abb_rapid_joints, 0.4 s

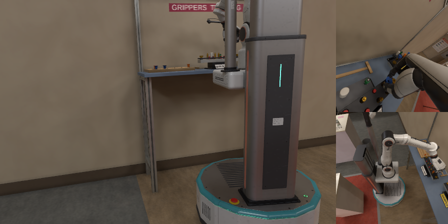R joints -7 2 116 -63 57 69, 598 -47 990, 3 -7 -100, 66 -75 7, 4, tips 33 48 176, 31 89 180, 8 57 91, -14 54 84, -30 53 77. Torso joints 455. Base. Camera -1214 513 934, 98 -4 -21, -5 -100 -5
MoveAbsJ [-7.3,1.5,116.2,-62.6,56.7,68.8], vmax, fine, tool0;
g_MoveTo 3.8;
Set_thumb [32.6,47.8,176.3];
Set_index [31.3,88.6,180.4];
Set_middle [7.8,57.2,90.6];
Set_ring [-13.6,53.7,84.2];
Set_little [-30.2,53.3,77.0];
Set_torso [455.4];
Set_base [0.0,0.0,0.0];

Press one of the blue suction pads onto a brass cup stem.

MoveAbsJ [-7.3,1.7,116.4,-62.7,56.3,69.2], vmax, fine, tool0;
g_MoveTo 0.0;
Set_thumb [33.1,59.6,172.8];
Set_index [30.3,77.3,177.5];
Set_middle [7.8,56.5,91.2];
Set_ring [-13.8,53.9,83.5];
Set_little [-29.5,53.2,77.4];
